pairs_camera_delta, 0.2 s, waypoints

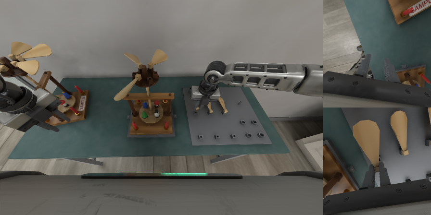R 182 -5 543, 0 55 84, 100 8 -5, 12. L -359 57 382, 0 54 84, 46 -75 48, 34. Base. Head 0 57. Camera 1333, 0 -55 -84

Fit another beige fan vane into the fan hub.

R: position x=-7 y=-12 z=-22 rotation rx=+0.0 ry=+5.0 rz=+7.8 grip=-12 | base forward=+0 left=+0 turn_left=+0.0
